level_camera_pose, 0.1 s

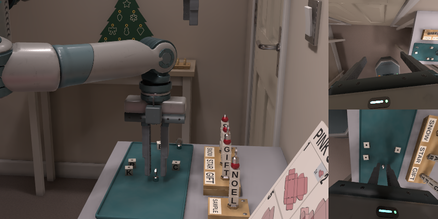R -17 436 961, 0 100 0, 99 0 -11, 24. L 80 154 1449, 0 100 0, 9 0 -100, 128. Camera 468, 0 29 96, 100 0 0
R496609490500600500599500489024 L520539612500600500509500400128

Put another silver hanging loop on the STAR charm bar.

R496609490500600500599500489000
